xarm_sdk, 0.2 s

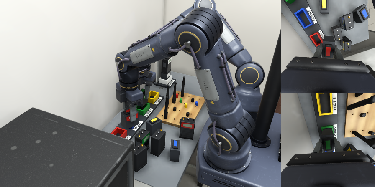R 489 -57 100, 0 0 -100, -100 0 0, 35. L 424 184 161, -1 0 -100, -87 50 1, 35. Base. Camera 17 915 763, 38 -77 -52, -89 -45 1
right.set_servo_cartesian([489.0, -57.1, 100.2, -179.8, -0.2, -90.1])
right.set_gripper_position(269)
left.set_servo_cartesian([423.7, 183.8, 161.3, 179.7, -0.1, -120.1])
left.set_gripper_position(269)
base.move(0.0, 0.0, 0.0)

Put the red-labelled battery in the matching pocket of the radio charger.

right.set_servo_cartesian([489.2, -57.0, 100.8, -179.8, -0.2, -90.1])
right.set_gripper_position(3)
left.set_servo_cartesian([444.9, 178.4, 155.6, 179.7, -0.1, -110.6])
left.set_gripper_position(0)
base.move(-0.1, 0.0, 0.0)
